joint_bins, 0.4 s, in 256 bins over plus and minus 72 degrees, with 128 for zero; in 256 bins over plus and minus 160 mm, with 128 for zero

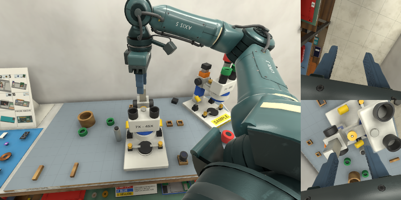R joints 113 64 -90 112 -74 105 9, 398 -292 1100, 2 -1 -100, -65 76 -2, 47. L joints 122 70 -117 130 -80 85 117, 342 272 996, 1 0 -100, -87 50 -1, 47. Torso joints 391. Base. Head -42 38. Camera 94 -58 1332, 59 -53 -61, -67 -75 0

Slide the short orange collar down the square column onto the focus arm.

129 122 126 106 129 130 159 134 128 128 128 128 128 128 128 109 129 128 128 128 128 128
